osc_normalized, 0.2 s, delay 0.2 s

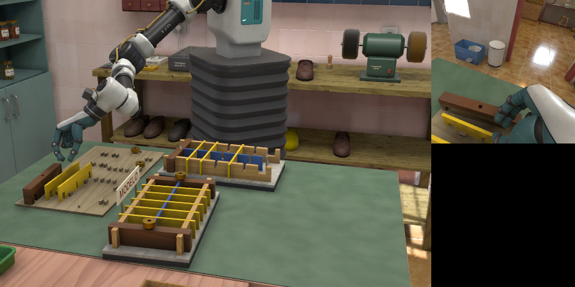R 322 -727 91, 34 -27 -90, -63 -78 0, 12, tips 15 33 124, 24 61 125, 7 61 125, -10 40 66, -22 39 59. Base. Camera 1788 -937 640, -86 39 -34, 42 91 0

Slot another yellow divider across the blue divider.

[0.000, -0.002, -0.075, -0.005, -0.003, 0.000, 0.75, 0.000, 0.000, 0.000, 0.000, 0.000, 0.000, 0.000, 0.000, 0.000, 0.000, 0.000, 0.000, 0.000, 0.000, 0.000, 0.000, 0.000, 0.000]
